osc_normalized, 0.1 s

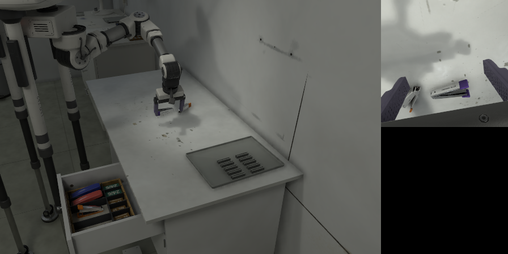R 615 53 212, -11 27 -96, -90 -44 -2, 105. Base. Camera 843 -1331 942, -8 86 -50, 100 9 0

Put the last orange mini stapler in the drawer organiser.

[0.047, 0.155, 0.002, -0.004, -0.005, 0.250, -0.91, 0.000, 0.000, 0.000]
